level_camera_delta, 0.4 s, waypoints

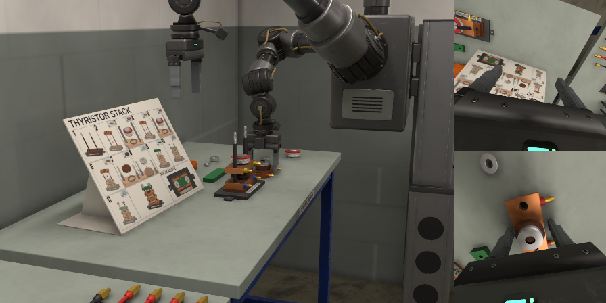R 113 473 1833, 0 100 0, 94 0 -34, 70. L -96 160 1365, 0 100 0, -32 0 -95, 110. Base. Camera 487, 0 22 98, 100 0 0

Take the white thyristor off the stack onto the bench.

R500460500501500500500 L500500500 B500500500
